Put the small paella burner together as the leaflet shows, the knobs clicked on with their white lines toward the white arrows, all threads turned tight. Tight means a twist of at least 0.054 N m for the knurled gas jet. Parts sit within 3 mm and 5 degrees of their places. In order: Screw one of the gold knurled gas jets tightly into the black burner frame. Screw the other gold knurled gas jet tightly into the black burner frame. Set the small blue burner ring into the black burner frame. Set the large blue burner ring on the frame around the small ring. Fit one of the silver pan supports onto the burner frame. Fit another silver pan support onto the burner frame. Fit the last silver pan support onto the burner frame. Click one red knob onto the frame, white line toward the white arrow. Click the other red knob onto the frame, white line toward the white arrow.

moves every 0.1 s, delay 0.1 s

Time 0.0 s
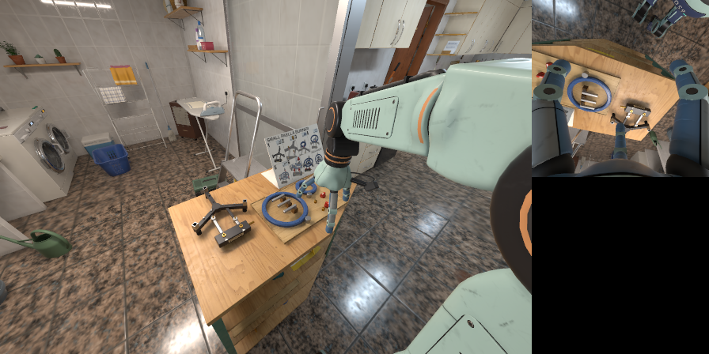C536 R544594346500600501409501459142t500418647i571541647m429541647e544512261

hold
R500501500
Re500494502
R500501500e500487503
Re501483505
Re501482505
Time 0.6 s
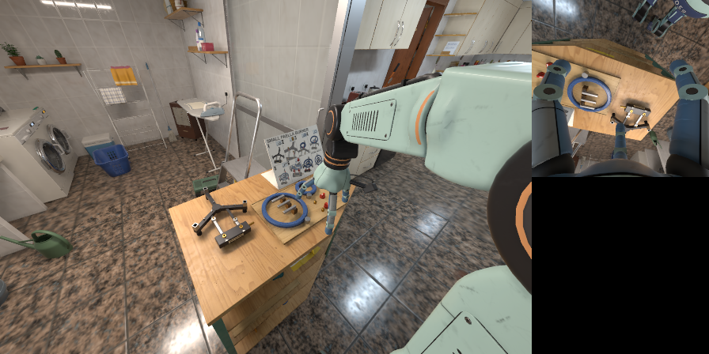C536 R544596347500600501409501459142t500418647i571541647m429541647e543512262

R500500499e501483505
R500499499e501486504
Re500492503
hold
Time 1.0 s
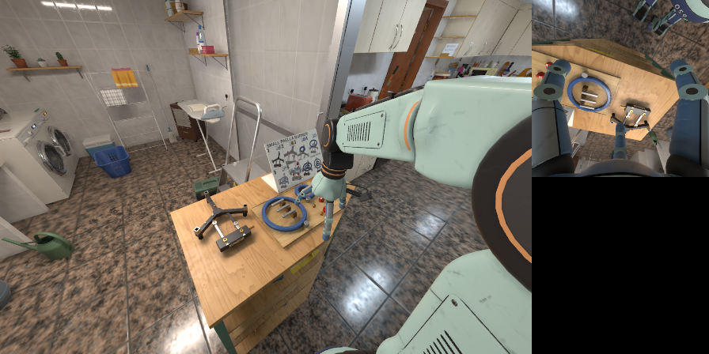C536 R543603347500600501409501458142t500418647i571541647m429541647e544512264

hold
hold
hold
hold
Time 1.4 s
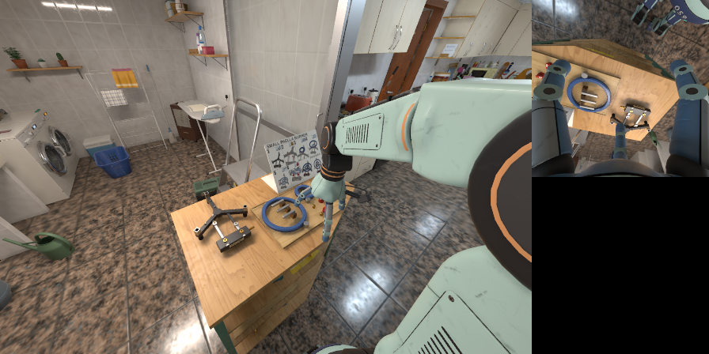C536 R543604347500600501409501458142t500418647i571541647m429541647e544512265

B502499500
B508493500
B516485500
B525477500
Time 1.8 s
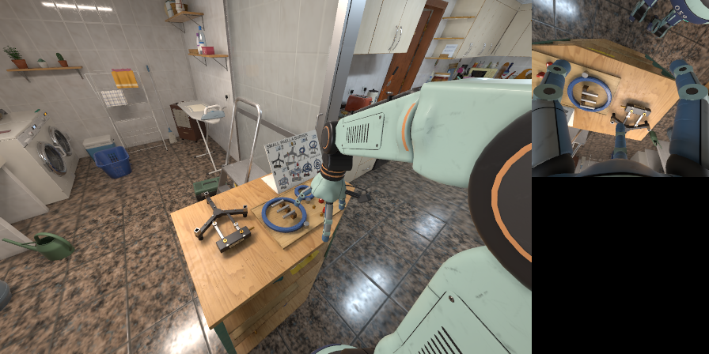C536 R543604347500600501409501459142t500418647i571541647m429541647e544512265

B530473500
B531472500
B527475500
B521481500
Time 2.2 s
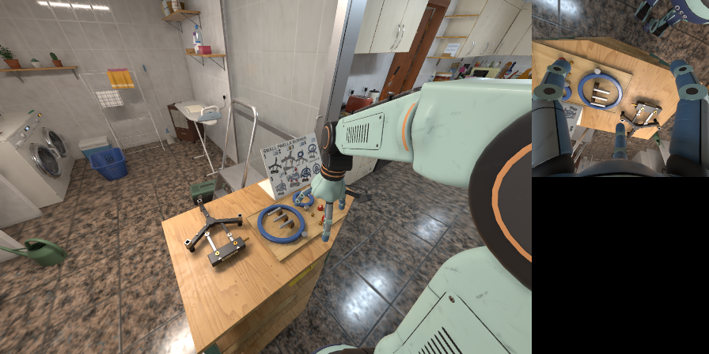C536 R543604347500600501409501459142t500418647i571541647m429541647e544512264

B511489500
hold
hold
hold
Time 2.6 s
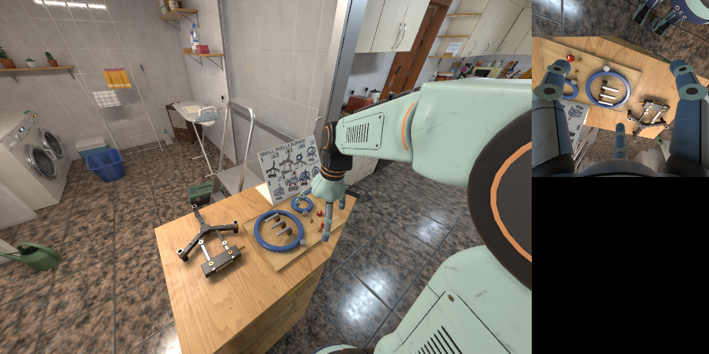C536 R543604347500600500409500459142t500418647i571541647m429541647e543512264

hold
hold
hold
hold
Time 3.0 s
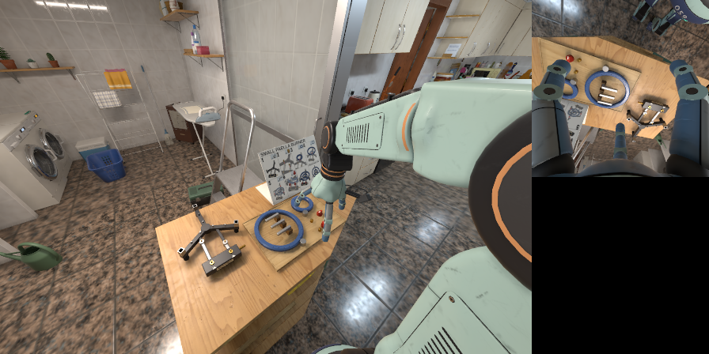C536 R543604347500600501409501459142t500418647i571541647m429541647e544512264

R502504503t500505500i495497500m505497500
R504509507500501500500t500512500i490494500m510494500
R506513511500502500500t500511500i490494500m510494500
R507516513500503500500t500509499i491495499m509495499
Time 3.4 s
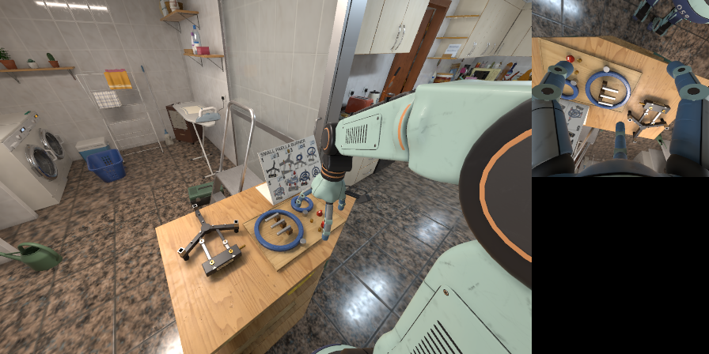C536 R544606349500600501409501459130t500427647i563536647m437536647e544512268

R509521517500504500500t500506500i491495500m509495500
R510525519500505500500t500505500i490495500m510495500
R511526520500506500500t500506500i490494500m510494500
R511526520501506500500t500507500i490494500m510494500
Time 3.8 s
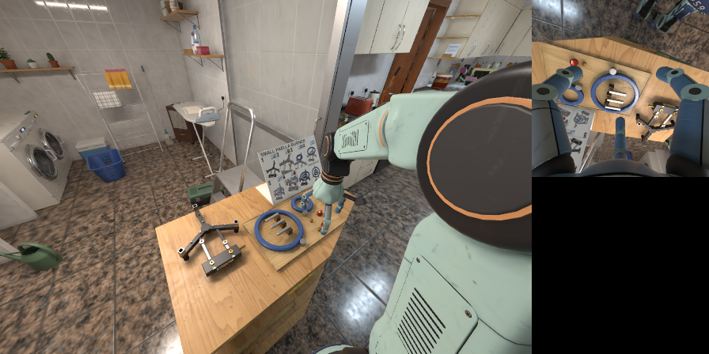C536 R548615355500600500407500464110t500434647i553531647m447531647e544514277

R511526520501506500500t500508500i490494500m510494500
R511525521500507500500t500508500i490494500m510494500
R511526521500507499500t500508500i490494500m510494500
R511526521501507499500t500509500i490494500m510494500
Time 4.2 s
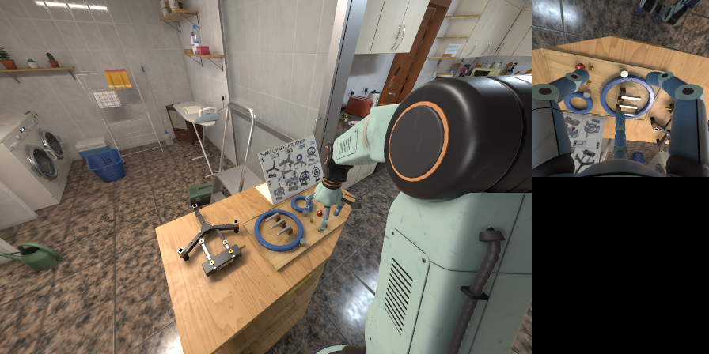C536 R553628366500600499403500475082t500445647i540523647m460523647e546520294

R511526520501507500500t500509500i489494500m511494500
R511526520501507500500t500511500i489494500m511494500
R511526520500507500500t500512500i489494500m511494500
R511526520500507500500t500512500i489494500m511494500
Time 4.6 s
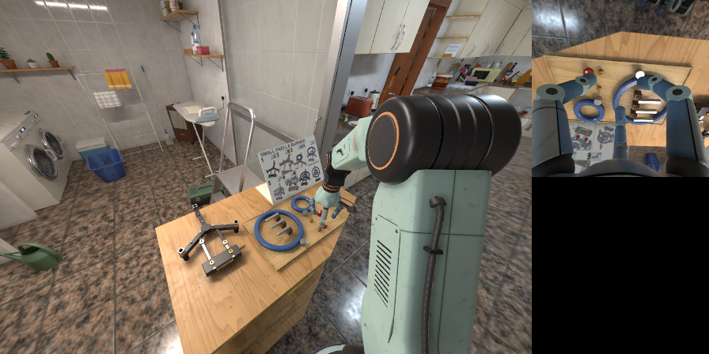C536 R558639375500600500401500485055t500457647i527516647m473516647e549526307

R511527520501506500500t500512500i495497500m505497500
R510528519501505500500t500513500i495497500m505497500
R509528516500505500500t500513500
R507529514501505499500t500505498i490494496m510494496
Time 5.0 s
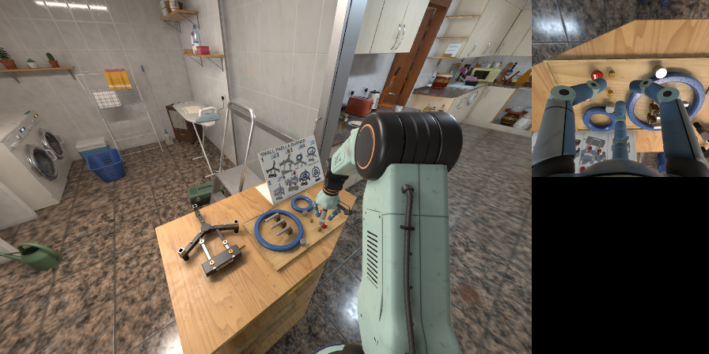C536 R563651383500600499400500494032t500473647i519511647m481511647e552535318

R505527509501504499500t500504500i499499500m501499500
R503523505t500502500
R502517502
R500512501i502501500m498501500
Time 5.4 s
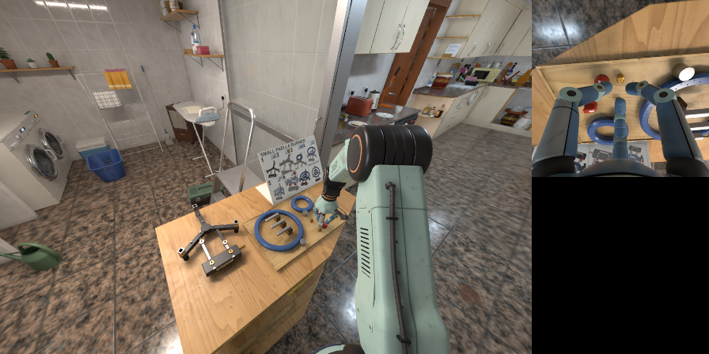C536 R565662387500600500400500499023t500479646i516509646m484509646e553540323

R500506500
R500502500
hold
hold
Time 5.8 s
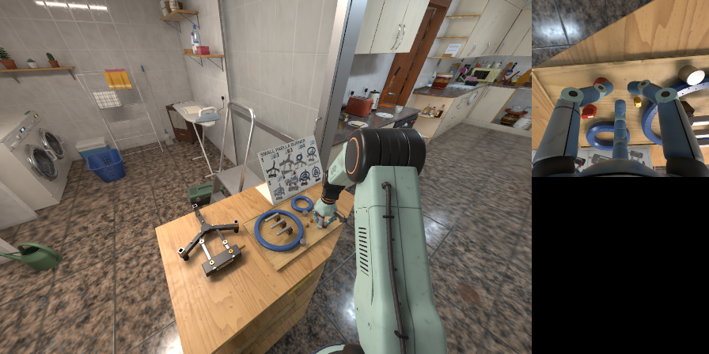C536 R565665387500600500400500499025t500480646i518510646m482510646e553542325

R500492500
R497484501
R485483506500498500500
R473489510500494500500
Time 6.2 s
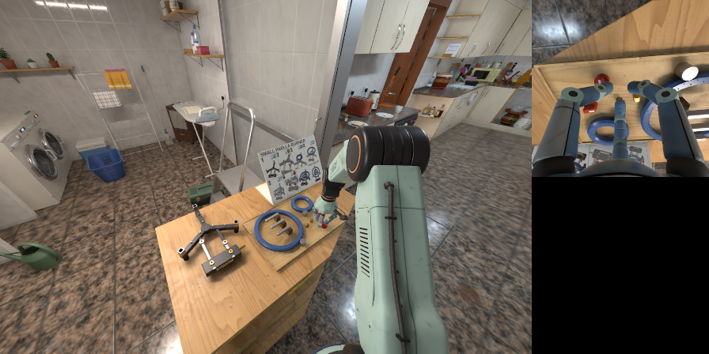C536 R563660387500600500400500498025t500480646i518510646m482510646e552540324

R470502513500492500500
R473513512500491501500
R484518507500494501500
R493517502500497500500
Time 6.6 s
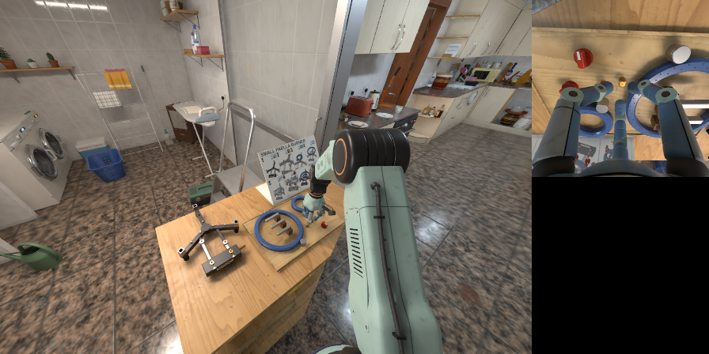C536 R551663392500600500401500486025t500480646i518510646m482510646e547543327

R499510500
R500503500
hold
hold
R500508500
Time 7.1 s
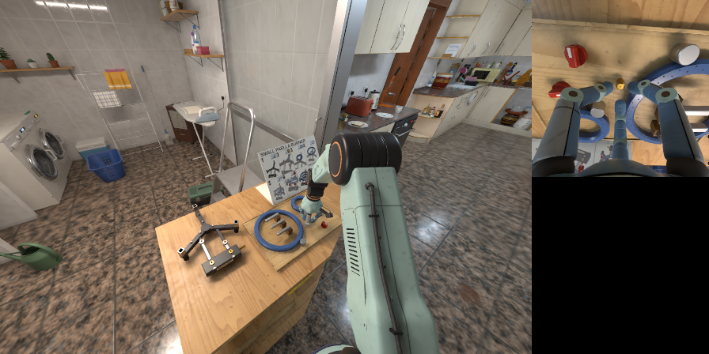C536 R551666392500600500401500485025t500480646i518510646m482510646e546545328

R501516499
R501516499
R500511500
R500506500
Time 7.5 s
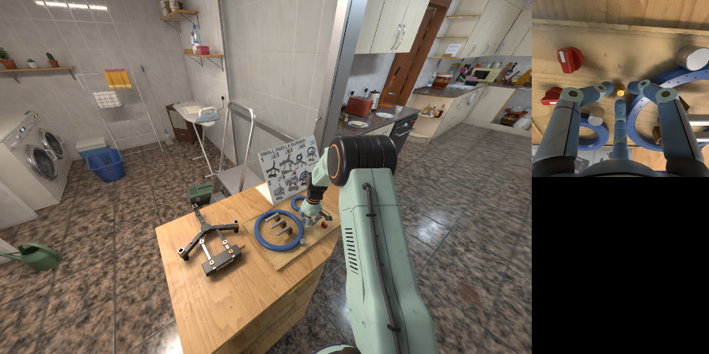C536 R551671392500600500401500485025t500480646i518510646m482510646e546547330

R500502500
hold
hold
Rt500505500i496498500m504498500
hold
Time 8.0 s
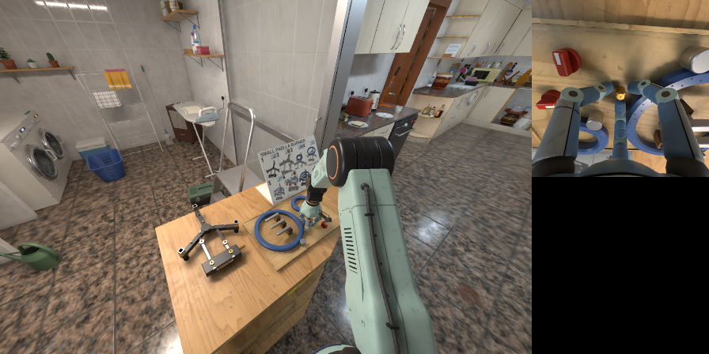C536 R551673392500600500401500485025t500480646i518510646m482510646e547548331

Rt500505500i496498500m504498500
Rt500505500i496498500m504498500
Rt500505500i496498500m504498500
Rt500505500i496498500m504498500
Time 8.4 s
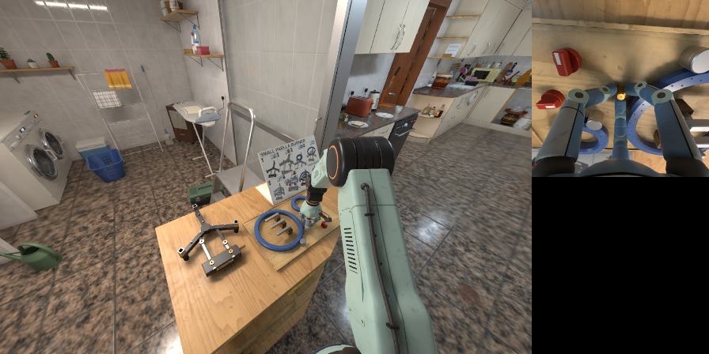C536 R551673392500600500401500485013t500486647i513508647m487508647e546548331

Rt500502499i498499499m502499499
Rt500505497i493495496m507496496
Rt500509494i488493492m512493492
Rt500511494i486492492m513492492
Rt500510495
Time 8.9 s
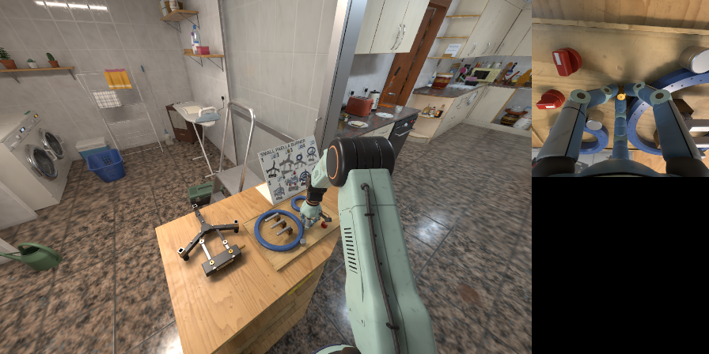C536 R551673392500600500401500485010t500488646i512507646m489507646e546548331

Ri488493493
hold
hold
R500488500
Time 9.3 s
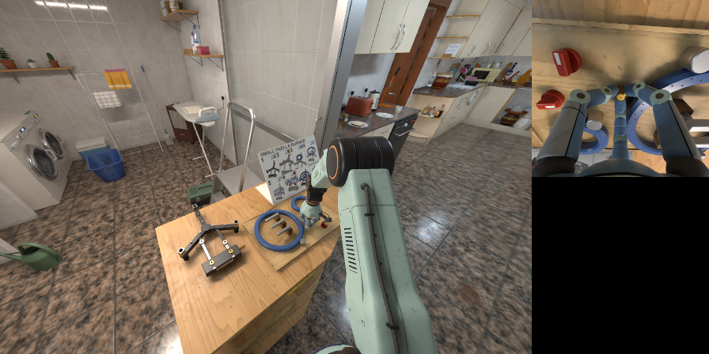C536 R551673392500600500401500485009t500488646i511507646m489506646e546548331

R499475500500499500500
R494462498500495500500
R486455497500490500500
R469464493500484500500
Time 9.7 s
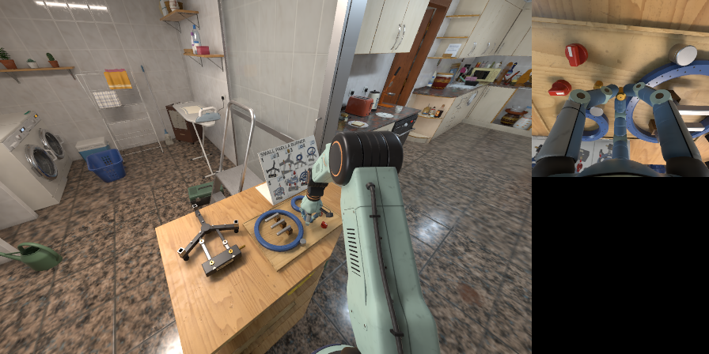C536 R549660392500600501402500480009t500488646i511507646m488506646e545540324

R453480489499480500500
R445492488499477500500
R443498487500475501500
R442500487500473501500
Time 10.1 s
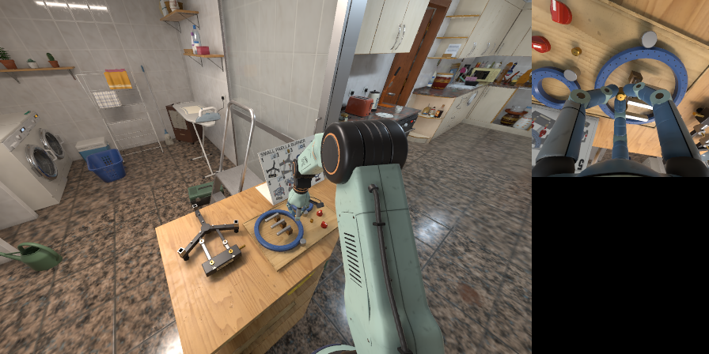C536 R532652388501600500411501455009t500488646i511507646m488506646e538536319

R443499487500472501500
R442500487499470501500i488492493m513494493
R443500487500470500500
R442500487500470500500
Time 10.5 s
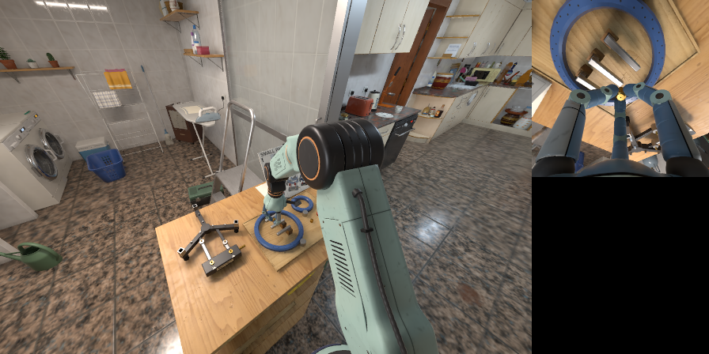C536 R507652382500600500437500422009t500488646i511507646m488506646e527536316

R442500487500470501500
R443500487499470501500
R443500487499470501500
R442500487500471501500
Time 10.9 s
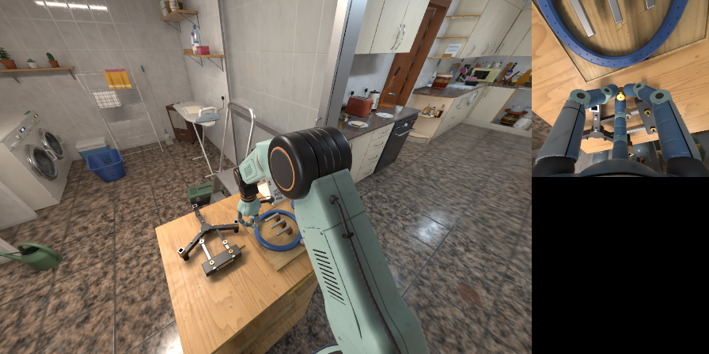C536 R478652375501600500484500401009t500488646i512507646m489506646e513540314

R442501487500472501500
R442500487500474501500
R443500487500476501500
R444503487500478501500
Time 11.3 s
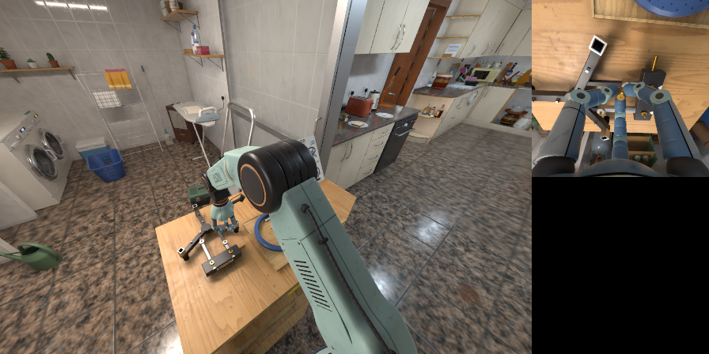C536 R456652370501600500520500402009t500488646i512507646m489506646e503544313

R449506489500482501500
R463512492500488501500
R480515496500494501500
R492510499500497501500
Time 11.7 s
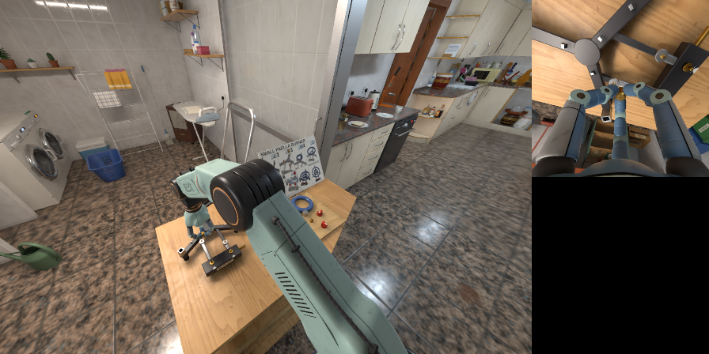C536 R435655365501600500546500411009t500488646i512507646m489506646e492554312

hold
hold
hold
R500501500
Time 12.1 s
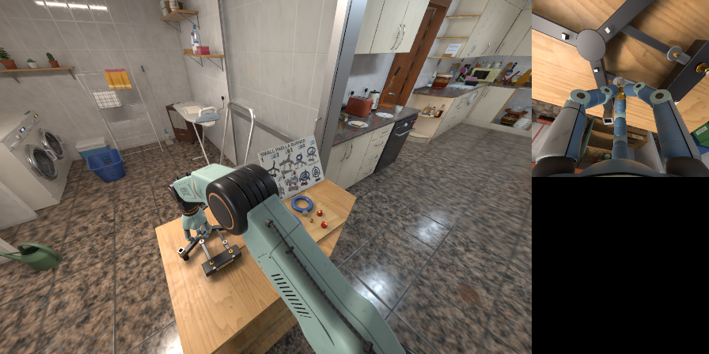C536 R432657365500600500549500413009t500488646i512507646m489506646e490556312

R500502500
R499504501
R499505502
R499506502
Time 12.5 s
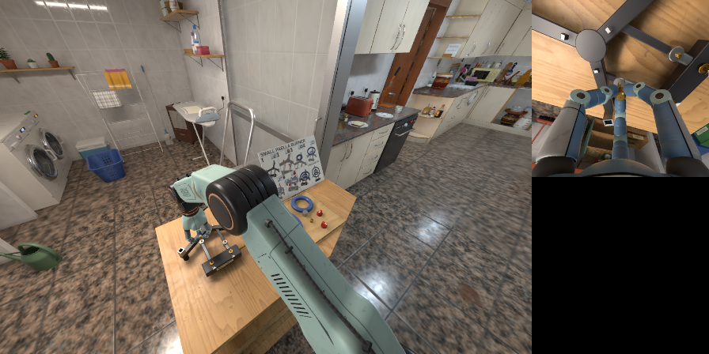C536 R432659365500600500549500413009t500488646i512507646m489506646e490557313

R499506501
R500505501
R500504500
R500505500
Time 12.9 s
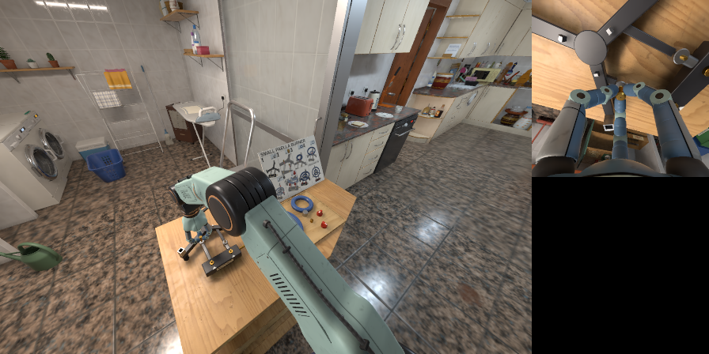C536 R432661365500600500548500413009t500488646i512507646m489506646e489558313

R500505500
R500505500
R500505500i488491493m512495494
hold
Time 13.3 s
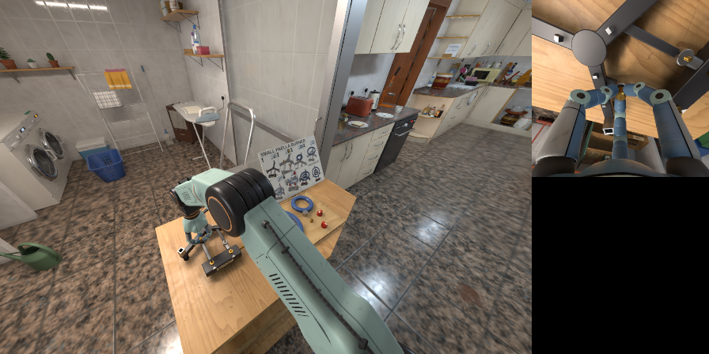C536 R432663365500600500548500413009t500488646i511507646m488507646e489559313

hold
R501502500500523500500
R501502500500545499500
R501501500500553499500
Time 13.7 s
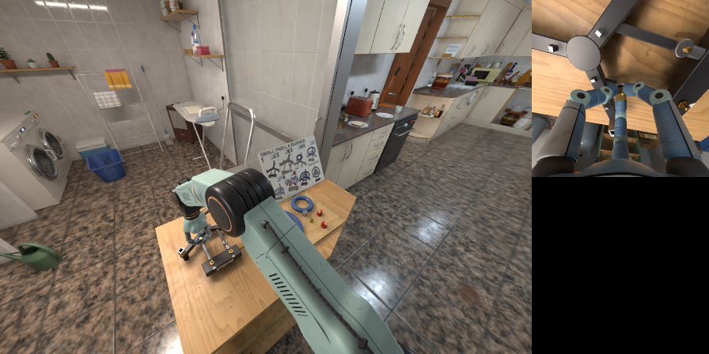C536 R432663365500600500527500404009t500489646i512505646m489508646e489559314

R500501500500554500500i488494493m511491493
R500501500500554500500
R500501500500554499500i486496493
R500501501500554499500
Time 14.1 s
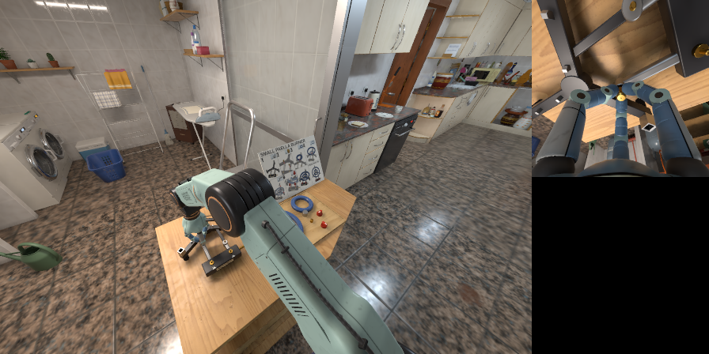C536 R432663365500600500441500420009t500489646i512504646m490508646e489559314

R500501501500554500500
R500501501500553500500i486496493m510490494
R500501501500553500500
R499501501500554500500
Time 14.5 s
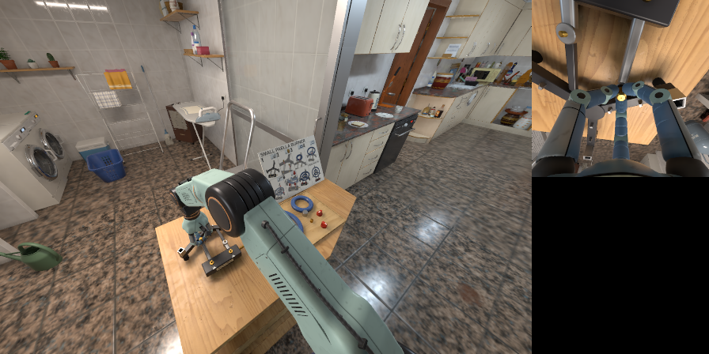C536 R432664365500600500401500487009t500489646i512505646m490508646e489559314

R499501501500554500500
R499501501500554500500
R500501501500554499500i485497493m509491494
R500501502500554499500
